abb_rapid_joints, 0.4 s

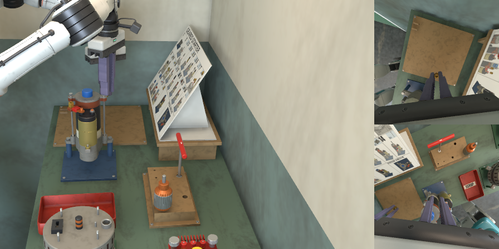R joints 125 16 -115 82 -55 83 112, 482 -71 275, -1 -1 -100, -82 -57 1, 19. L joints 110 16 -125 63 -59 75 127, 580 147 158, -1 0 -100, 100 0 -1, 13. Torso joints 358. Base. Camera -68 -1226 846, 52 71 -47, 82 -56 7
T_ROB_R: MoveAbsJ [124.6,16.0,-114.7,81.9,-55.0,83.3,111.5], vmax, fine, tool0;
T_ROB_R: g_MoveTo 19.0;
T_ROB_L: MoveAbsJ [109.6,15.7,-124.7,63.0,-58.9,75.1,127.1], vmax, fine, tool0;
T_ROB_L: g_MoveTo 13.0;
Set_torso [358.5];
Set_base [0.0,0.0,0.0];

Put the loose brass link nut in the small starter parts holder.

T_ROB_R: MoveAbsJ [121.9,7.3,-113.2,72.8,-54.2,83.9,112.1], vmax, fine, tool0;
T_ROB_L: MoveAbsJ [99.5,14.4,-126.4,59.6,-63.0,67.0,126.4], vmax, fine, tool0;
T_ROB_L: g_MoveTo 0.0;
Set_base [-0.2,0.0,0.0];
